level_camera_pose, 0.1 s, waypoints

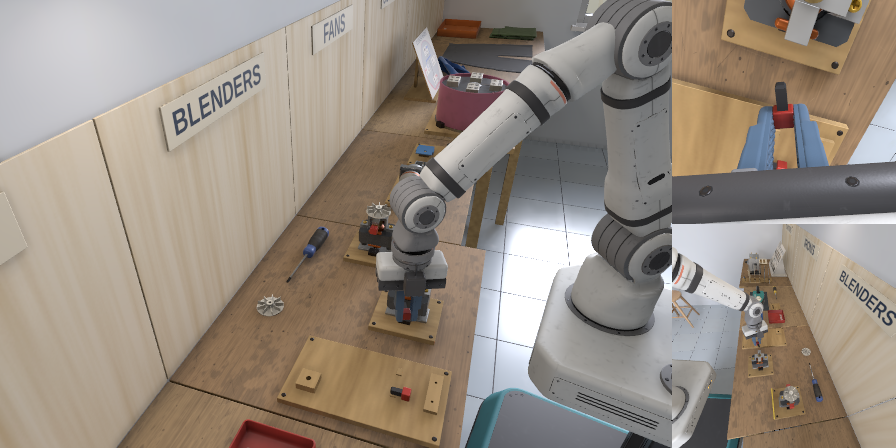R 125 601 633, 1 100 0, 100 -1 5, 15. Camera 695, 0 55 84, 100 0 0
R531650408501600500600499505015

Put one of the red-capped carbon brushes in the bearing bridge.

R531648413501600500597499476000
